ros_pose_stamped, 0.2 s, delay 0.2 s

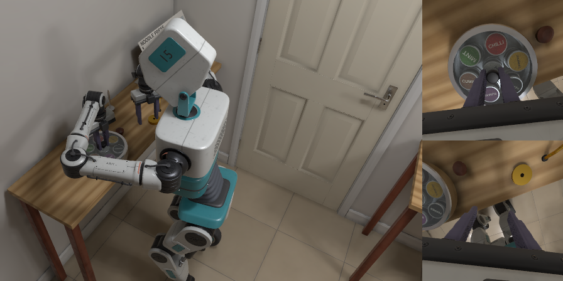R 297 -160 128, 0 0 -100, -66 -76 -1, 70. L 435 14 74, 0 0 -100, -44 -90 0, 27. Base. Camera -236 985 1305, 14 -68 -72, -95 -28 9
right_pose: {position: {x: 0.2971, y: -0.1595, z: 0.1281}, orientation: {x: -0.937, y: 0.350, z: 0.000, w: 0.003}}
right_gripper: {position: 0.0698}
left_pose: {position: {x: 0.4349, y: 0.0138, z: 0.0741}, orientation: {x: 0.974, y: -0.226, z: 0.002, w: 0.000}}
left_gripper: {position: 0.0268}
base: {forward: 0.0000, left: 0.0000, turn_left: 0.000}

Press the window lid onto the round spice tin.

right_pose: {position: {x: 0.2982, y: -0.1597, z: 0.1285}, orientation: {x: -0.937, y: 0.350, z: 0.000, w: 0.003}}
left_pose: {position: {x: 0.4356, y: 0.0127, z: 0.0761}, orientation: {x: 0.974, y: -0.226, z: 0.004, w: -0.001}}
left_gripper: {position: 0.0668}
